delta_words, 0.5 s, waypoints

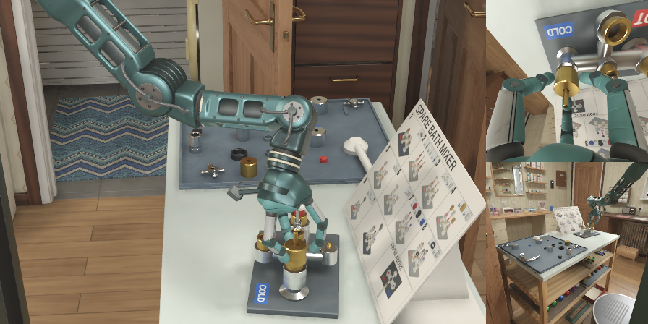R 90 838 1197, 21 97 -8, 69 -8 72, 47, tips 0 -32 152, 28 16 153, -27 16 153. Base. Camera 956, 0 48 88, 100 1 0

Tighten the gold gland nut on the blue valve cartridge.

R left 2 down 1 tipnear 13 ccw 59 tipleft 5t500501500i500500500m500500500 B500500500
